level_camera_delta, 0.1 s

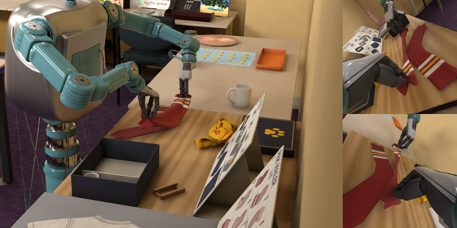R -71 773 1883, 0 100 0, 81 0 59, 0, tips 15 37 126, 21 51 126, 4 51 125. L 73 775 2125, 1 100 0, 9 -1 100, 0, tips 15 -38 125, 22 -51 126, 4 -50 125. Base. Camera 865, 1 38 93, 100 -2 0

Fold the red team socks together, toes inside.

R470518508500498500500t501517495i499492496m501497499 L464517507500498501500t501486495i498510496m500503498 B500500500
